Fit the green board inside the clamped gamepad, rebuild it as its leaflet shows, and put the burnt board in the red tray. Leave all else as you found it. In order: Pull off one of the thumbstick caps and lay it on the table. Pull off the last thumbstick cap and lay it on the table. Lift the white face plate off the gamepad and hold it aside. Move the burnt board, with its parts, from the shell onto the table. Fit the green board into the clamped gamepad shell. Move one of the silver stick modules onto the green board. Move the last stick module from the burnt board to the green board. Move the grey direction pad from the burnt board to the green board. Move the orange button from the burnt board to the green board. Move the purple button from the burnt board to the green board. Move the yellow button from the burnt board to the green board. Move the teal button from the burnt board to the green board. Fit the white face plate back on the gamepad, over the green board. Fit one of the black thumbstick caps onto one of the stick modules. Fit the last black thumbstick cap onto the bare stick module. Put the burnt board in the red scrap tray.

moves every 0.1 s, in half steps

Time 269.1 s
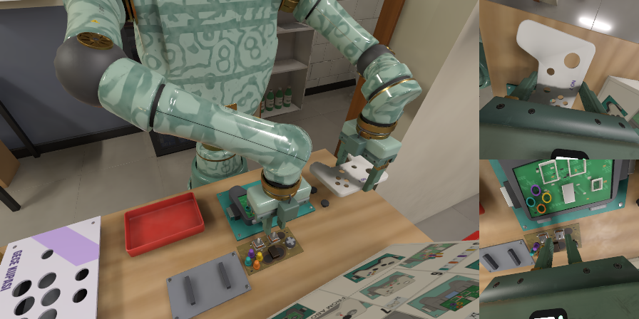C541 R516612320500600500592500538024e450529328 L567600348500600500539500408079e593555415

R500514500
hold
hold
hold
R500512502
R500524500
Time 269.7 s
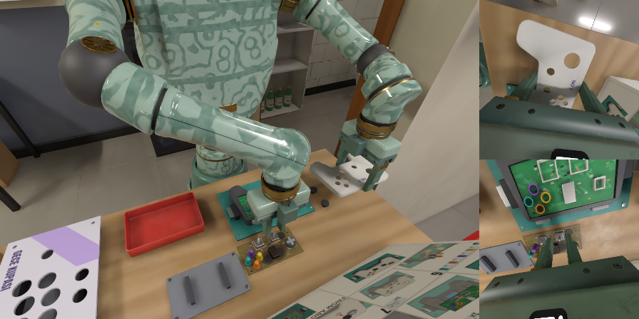C541 R516615319500600500592500538024e451531329 L567600348500600500539500408079e593555415

R500528500
R500522500
R500518502
R500510502
hold
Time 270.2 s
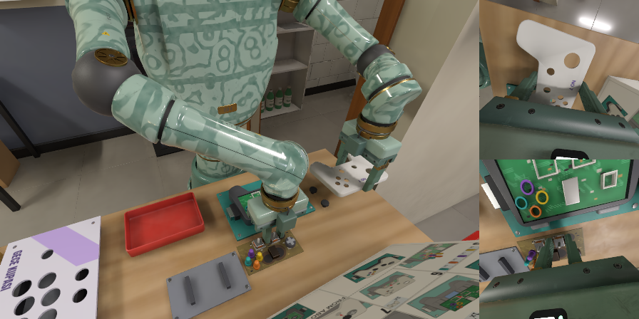C541 R516620319500600500592500539024e452534330 L567600348500600500539500408079e593555415

hold
R498500500500500500476
hold
hold
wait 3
R500494500
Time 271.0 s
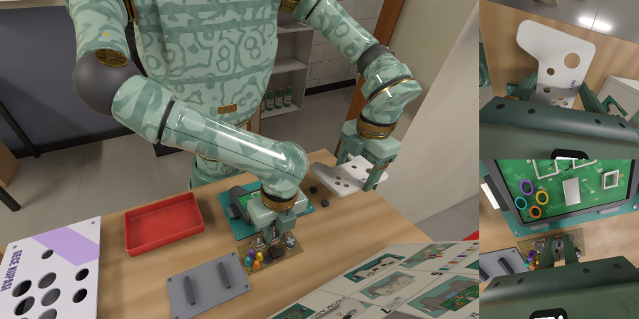C541 R516620319500600500592500538017e452534330 L567600348500600500539500408079e593555415

R500488500
R500478502
R500466502
R500444508
R499430520
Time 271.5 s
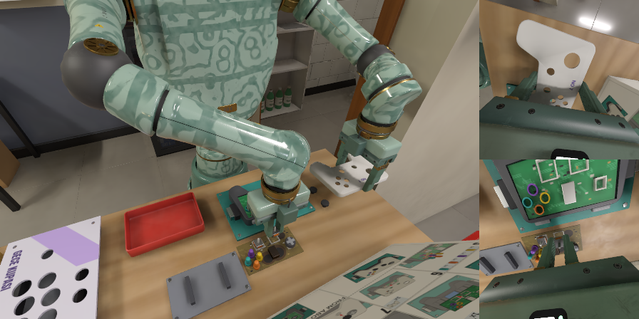C541 R516613320500600500592500538017e450529328 L567600348499600500539500408079e593555415

R500436554
R501458588e494480494
R503474608e502492500
R501486606e510498504
R500508584
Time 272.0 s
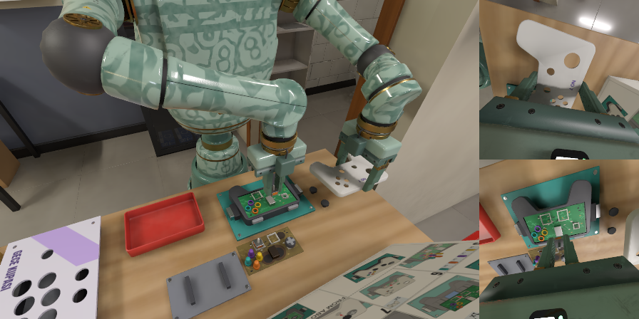C541 R517603341500600499592500538017e450524327 L567600348499600500539500408079e593555415

R500530558
R501536532
R500530512
R500518502
R500512500
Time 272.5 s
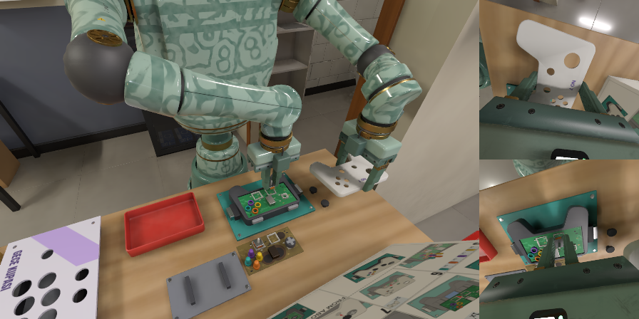C541 R517610349500600500592501538017e453529329 L567600348500600500539500408079e593555415

R500506500
R500504500
hold
hold
hold
R500500500500502500500
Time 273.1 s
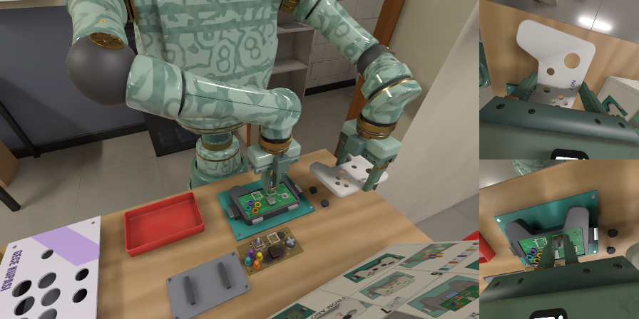C541 R517611349500600500592500538017e453529329 L567600348500600500539500408079e593555415

R500504500
R500506500
R498506500
R498506502
R500508502
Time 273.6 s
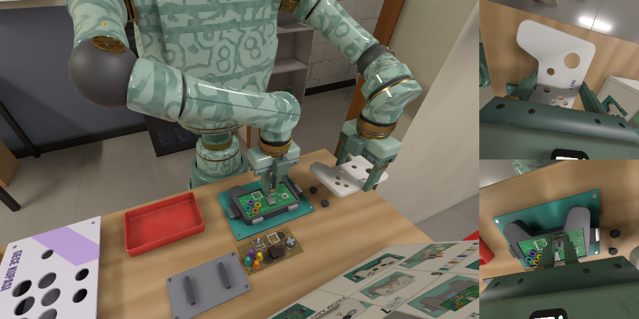C541 R517613349500600500593500538017e453530330 L567600348500600500539500408079e593555415

hold
R500502500
hold
hold
R500500500500500500510
R500500500500500500507
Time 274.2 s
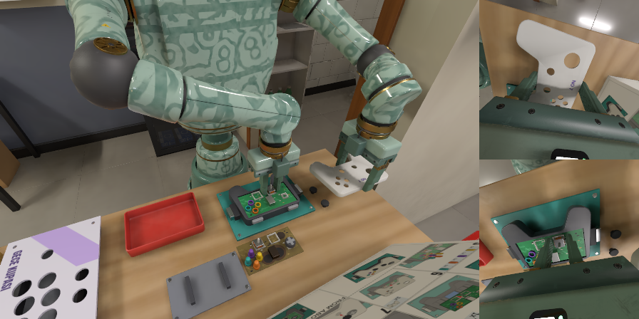C541 R517613349500600500593500538027e453531330 L567600348500600500539500408079e593555415

hold
hold
R500490502
R498476502
R496462490
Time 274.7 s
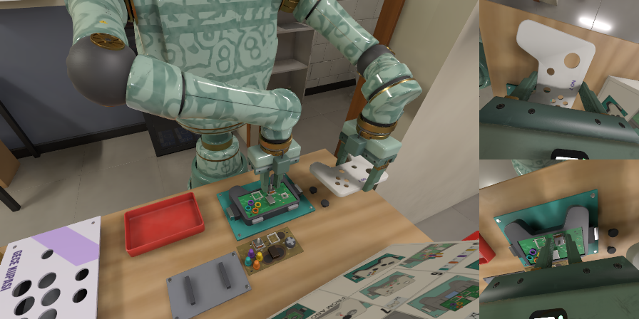C541 R517610349500600500593500538024e453529329 L567600348499600500539500408079e593555415

R491448470
R482456442
R476482417
R471506399
R469512393
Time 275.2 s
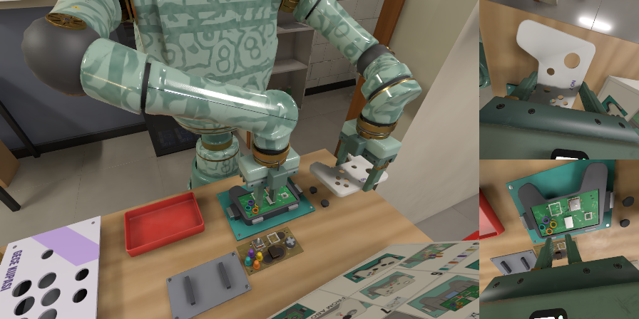C541 R511605329500600500593500538024e445523326 L566600348500600500539500408079e593555415

R471520405500500500500
R478530427
R487534454
R493532480
R498524496
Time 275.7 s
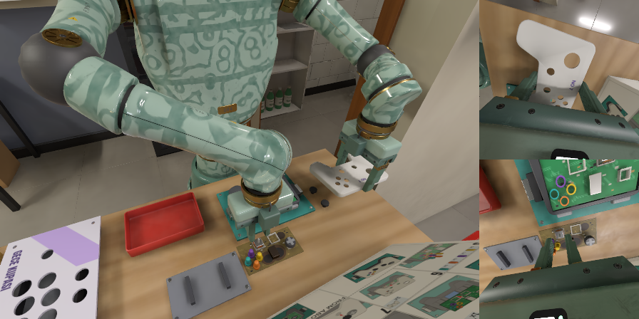C541 R507612316500600501593500538024e442527325 L567600348500600500539500408079e593555415

R500516502
R500508502
hold
hold
hold
R500512502
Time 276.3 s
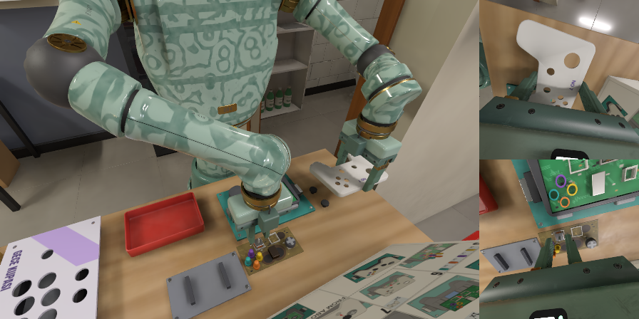C541 R507614316500600500593500538024e443529326 L567600348500600500539500408079e593555415

R500524502
R500528502
R500522502
R500516502500498498500
R500510502
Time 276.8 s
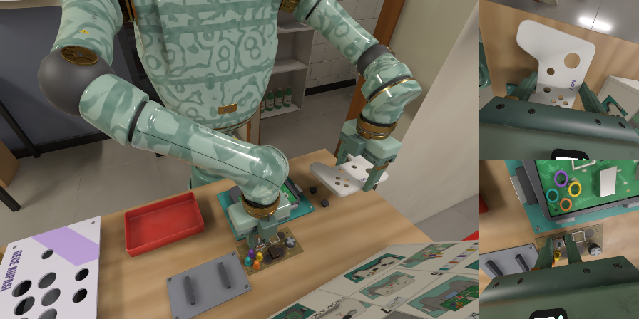C541 R507620316500600500592500538024e444532327 L567600348499600500539500408079e593555415

R498504500
R500500500e498508502
R500500500500500500476
hold
hold
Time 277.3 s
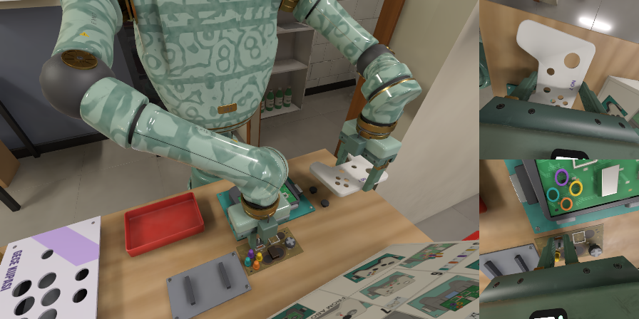C541 R507620316500600500592500538017e443534327 L567600348500600500539500408079e593555415

hold
hold
hold
R500496502
R500490502
R500478500
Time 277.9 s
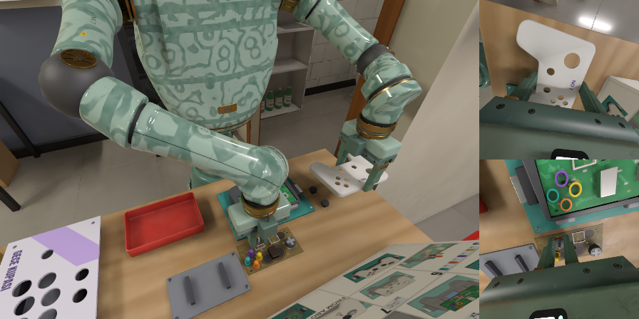C541 R507620316500600500592500539017e443533327 L567600348499600500539500408079e593555415

R498466500
R498444506
R499430520
R502436554
R503458588
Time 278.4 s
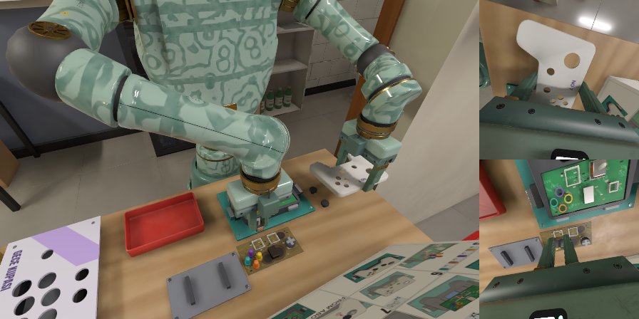C541 R507606321501600500592499538017e440524325 L567600348499600500539500408079e593555415

R503474608500502500500
R501486608
R501508586
R500530560
R501536530
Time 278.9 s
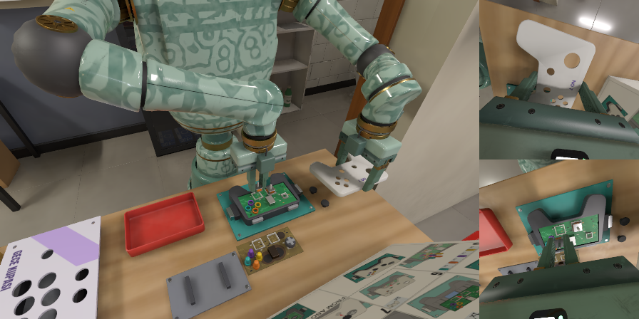C541 R508606344501600500593500538017e443524325 L567600348500600500539500408079e593555415

R500530512502500500500
R500520502
R500512502
R500506500
R500502500
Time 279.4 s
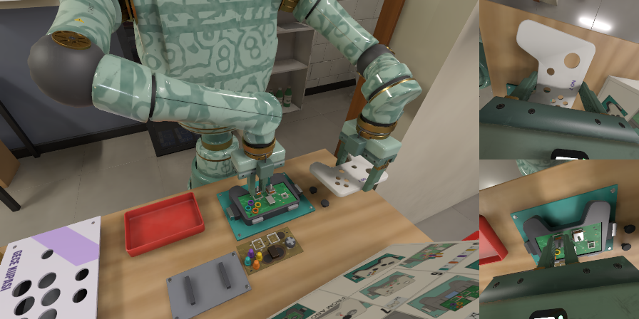C541 R508611345501600501593499538017e444528326 L567600348500600500539500408079e593555415

hold
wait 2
R498502502
R498506502
R500508502500498500500
R500506500
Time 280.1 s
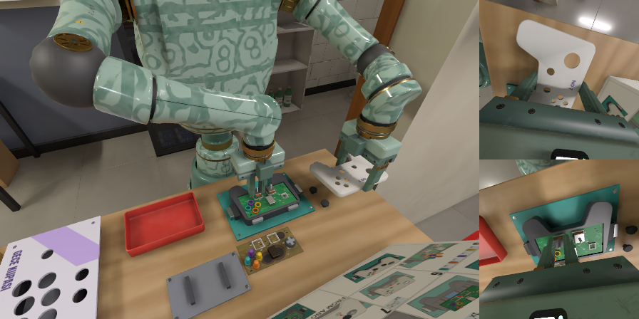C541 R508612345501600501593499538017e444529326 L567600348500600500539500408079e593555415

R500506500
R500506500
hold
hold
R498500502500500500510
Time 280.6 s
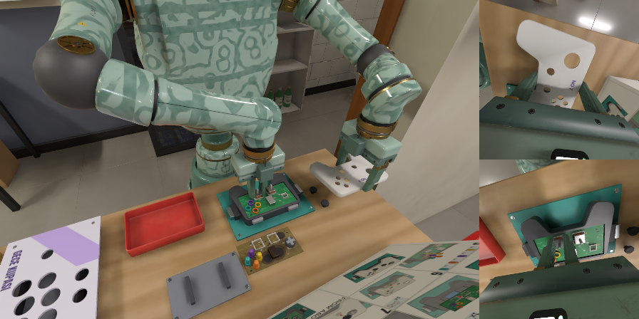C541 R508613345501600501592499538017e444529327 L567600348500600500539500408079e593555415

R498500502500500500507
hold
hold
R500496500
R500484500e496498498
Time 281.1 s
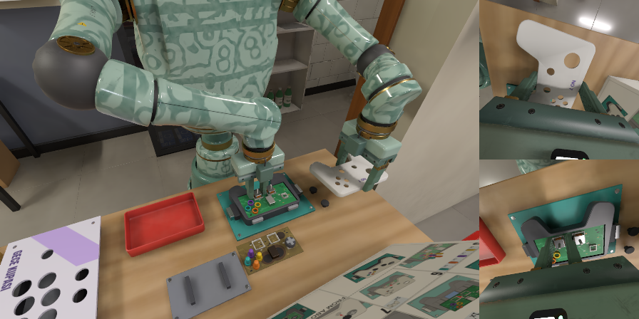C541 R508613345501600501592499538024e444529326 L567600348500600500539500408079e593555415

R502470498
R509454482
R521448459
R536468435
R548496415500500500504
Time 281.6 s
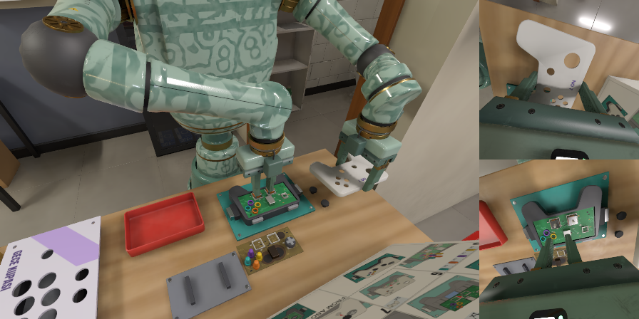C541 R512604337501600501592499538024e445524326 L567600348500600500539500408079e593555415

R553510402498500500500
R553514402
R544524421
R530534443
R515536470498500500500
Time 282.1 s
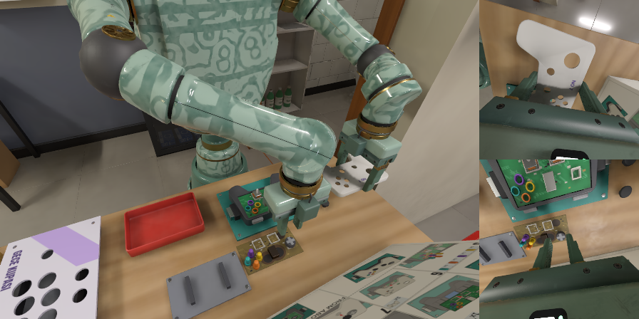C541 R524609316500600501592500538028e458528332 L567600348500600500539500408079e593555415

R506530488
R502522498
R500512500
R498506502
hold
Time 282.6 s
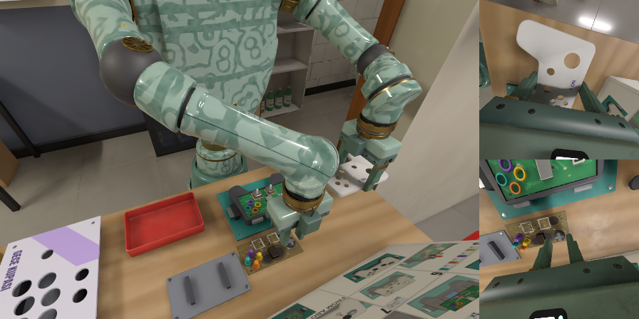C541 R525614314500600500592500538028e461532334 L567600348499600500539500408079e593555415

hold
hold
R500508502500502500500
R498516502
R498520504
R500516500
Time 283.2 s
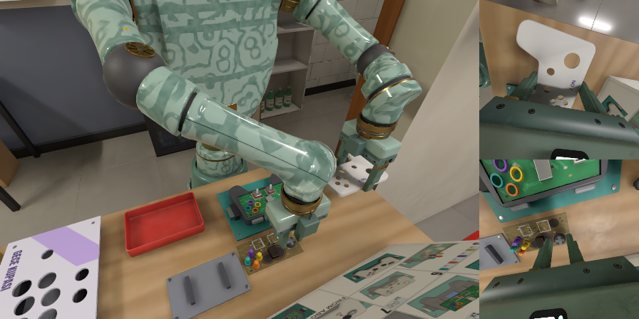C541 R525617315500600500593500538028e461534334 L567600348500600500539500408079e593555415

R500512500
R500508502
R500504502
hold
hold
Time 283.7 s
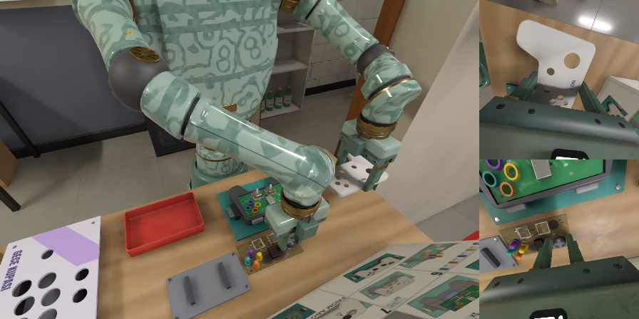C541 R525619315500600500593500537028e462535335 L567600348500600500539500408079e593555415

R500498500500500500472
hold
hold
hold
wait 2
R498494502
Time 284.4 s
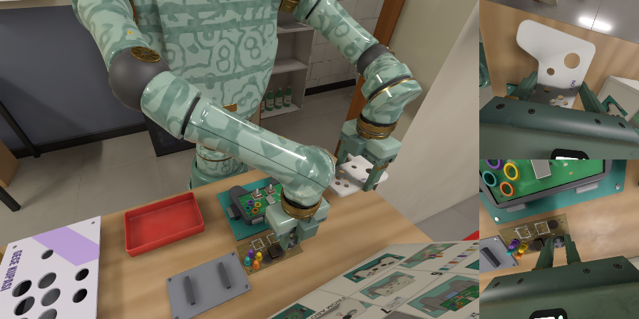C541 R525619315500600500593500537021e462535335 L567600348500600500539500408079e593555415

R498488500
R500480500
R500468502
R498446508
R499428518
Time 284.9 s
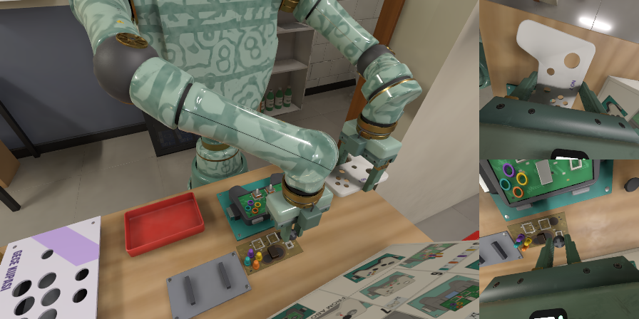C541 R525610315500600500593500537021e460530333 L567600348499600500539500408079e593555415

R502438554
R503456588e486476488
R501474608
R501484608
R501506588
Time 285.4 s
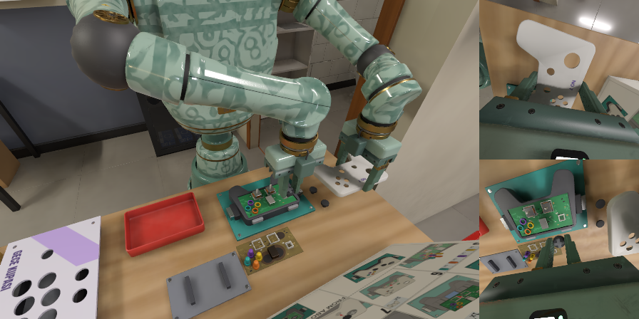C541 R525601336500600499593500537021e457523330 L567600348499600500539500408079e593555415

R502528562
R501534530
R500528512
R500518502
R500512502
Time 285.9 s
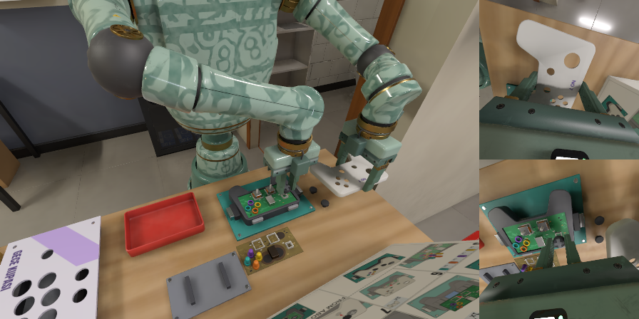C541 R526608344500600500593500537021e459528332 L567600348500600500539500408079e593555415

R500506500
R498504500
hold
hold
R500498500
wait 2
R500502502
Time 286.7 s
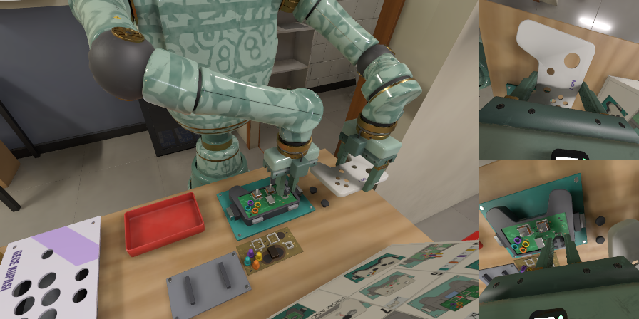C541 R526609344500600500593500537021e459528332 L567600348500600500539500408079e593555415

R500506502500498500500
R498508500
R498508500
R500508500
R500508502
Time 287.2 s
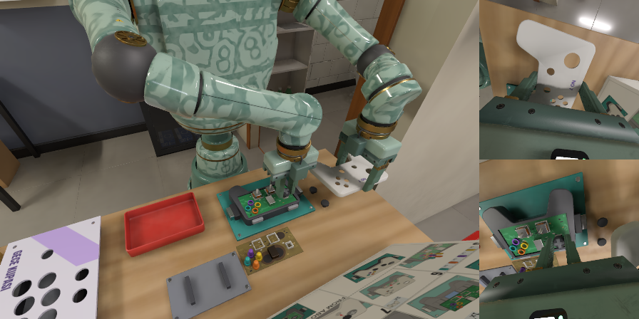C541 R526611344500600500592500538021e459530332 L567600348500600500539500408079e593555415

hold
hold
hold
R500498500500500500510
R500498500500500500507
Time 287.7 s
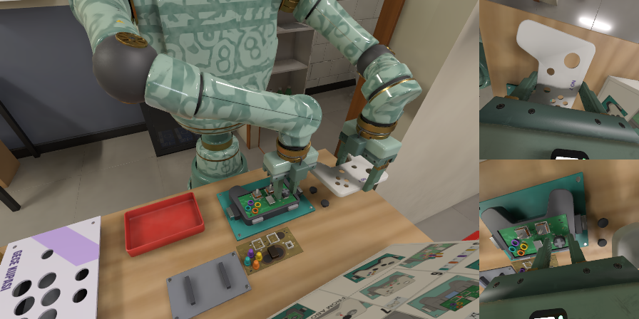C541 R525612344500600500592500538031e460530333 L567600348500600500539500408079e593555415

hold
hold
R500492500
R498480500
R494466488
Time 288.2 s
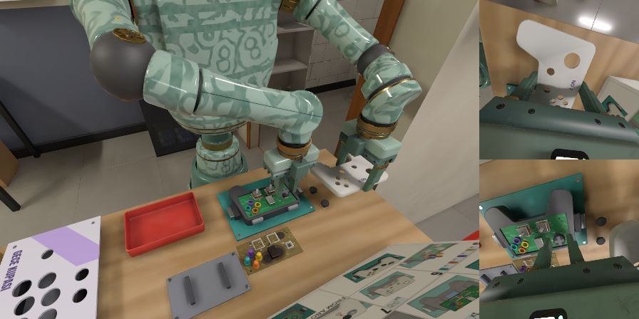C541 R525609344500600500592500538028e459529332 L567600348499600500539500408079e593555415

R483456468
R472464441
R462486417
R455504403500502500487
R453508399
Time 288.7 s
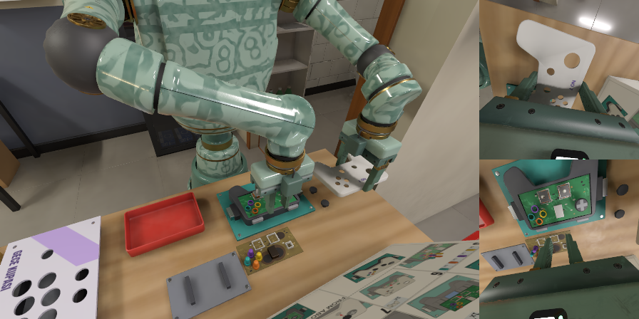C541 R517604325500600500593500538016e450524327 L567600348499600500539500408079e593555415

R453508399
R453508401
R459516413
R468528435
R481534461
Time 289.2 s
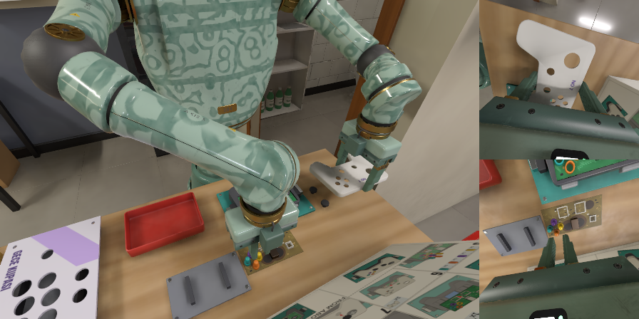C541 R507608304500600501593500537015e444526326 L566600348500600500539500408079e593555415

R492530484
R498522498
R500514502
R502508502
hold
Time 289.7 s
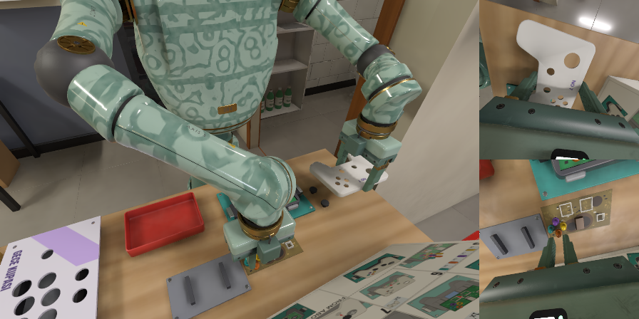C541 R506614302500600500593500537015e445529327 L567600348500600500539500408079e593555415

hold
R498498500
hold
hold
R500508500
